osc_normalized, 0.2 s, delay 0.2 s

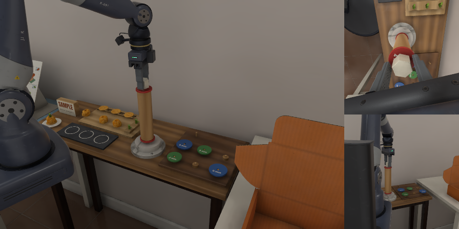R 459 -62 279, 0 0 -100, 83 56 0, 44. Camera -52 -792 648, 58 65 -49, 74 -67 -2

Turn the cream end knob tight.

[0.003, 0.001, -0.001, 0.000, 0.000, 0.000, 0.97]
